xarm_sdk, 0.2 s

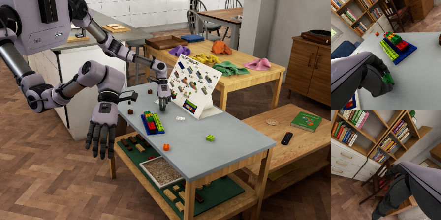R 663 -348 340, 5 -29 -96, 52 -81 27, 96, tips 15 -12 123, 26 105 124, 5 106 125, -16 106 122, -40 102 103. L 373 511 28, 0 0 -100, -62 79 0, 26, tips 14 -26 124, 22 -67 125, 5 -67 125, -12 -42 56, -27 -39 52. Base. Camera 1171 -943 869, -42 78 -46, 88 47 1
right.set_servo_cartesian([662.5, -348.0, 340.2, 164.2, 5.9, 30.9])
right.set_gripper_position(850)
right.move_thumb(15.0, -12.1, 123.1)
right.move_index(25.9, 105.4, 124.4)
right.move_middle(5.0, 106.3, 125.3)
right.move_ring(-16.1, 106.2, 121.7)
right.move_little(-39.7, 102.0, 103.2)
left.set_servo_cartesian([373.3, 511.2, 27.5, 179.9, 0.2, -142.0])
left.set_gripper_position(227)
left.move_thumb(14.3, -26.5, 124.0)
left.move_index(22.3, -67.1, 125.3)
left.move_middle(5.0, -67.2, 124.8)
left.move_ring(-11.7, -42.2, 56.0)
left.move_little(-27.5, -39.0, 52.1)
base.move(0.0, 0.0, 0.0)

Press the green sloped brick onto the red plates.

right.set_servo_cartesian([662.5, -347.4, 339.8, 164.2, 5.9, 30.9])
right.move_thumb(15.0, -12.0, 123.1)
right.move_ring(-16.1, 106.2, 121.8)
left.set_servo_cartesian([372.7, 512.4, 53.3, 179.8, 0.2, -142.0])
left.set_gripper_position(96)
left.move_thumb(17.9, -55.8, 113.3)
left.move_index(21.3, -51.0, 120.4)
left.move_middle(5.0, -53.4, 119.8)
left.move_ring(-11.6, -42.6, 55.8)
left.move_little(-27.2, -39.0, 52.1)
base.move(0.3, 0.1, 0.0)
